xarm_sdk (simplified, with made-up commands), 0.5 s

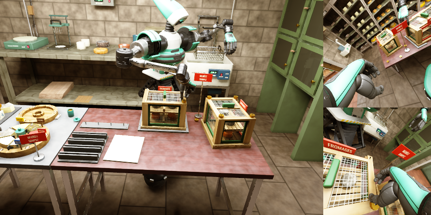R 396 -237 208, 0 0 -100, -24 97 0, 37, tips 19 20 124, 24 72 126, 7 72 125, -10 40 66, -22 40 59. L 322 306 384, 0 0 -100, -79 61 0, 32, tips 15 -24 124, 21 -70 125, 4 -70 125, -13 -71 122, -28 -73 109. Base. Camera 1138 -1184 766, -62 63 -47, 70 72 3
right.set_servo_cartesian([395.6, -237.2, 207.5, -180.0, 0.1, -165.8])
right.set_gripper_position(325)
right.move_thumb(18.6, 20.2, 124.5)
right.move_index(23.7, 72.1, 125.9)
right.move_middle(6.6, 71.8, 124.8)
right.move_ring(-9.7, 40.4, 66.0)
right.move_little(-21.6, 39.5, 59.5)
left.set_servo_cartesian([321.6, 305.8, 384.5, 179.8, 0.0, -127.4])
left.set_gripper_position(280)
left.move_thumb(14.9, -23.6, 124.4)
left.move_index(21.3, -70.2, 125.2)
left.move_middle(4.3, -70.1, 125.5)
left.move_ring(-12.6, -70.7, 121.8)
left.move_little(-27.6, -72.6, 109.2)
base.move(0.0, 0.0, 0.0)

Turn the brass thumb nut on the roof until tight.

right.set_servo_cartesian([428.2, -250.2, 206.9, -180.1, 0.2, -165.8])
right.set_gripper_position(296)
right.move_thumb(13.1, 23.1, 124.1)
right.move_middle(6.6, 71.5, 124.8)
right.move_ring(-9.7, 40.4, 65.4)
right.move_little(-21.7, 39.7, 59.0)
left.set_servo_cartesian([323.3, 306.5, 383.7, 179.7, -0.1, -127.4])
left.move_thumb(14.8, -23.7, 124.3)
left.move_index(21.3, -71.0, 125.0)
left.move_middle(4.3, -70.2, 125.5)
left.move_ring(-12.6, -70.5, 121.7)
left.move_little(-27.8, -72.0, 109.2)
base.move(0.2, 0.2, 0.0)
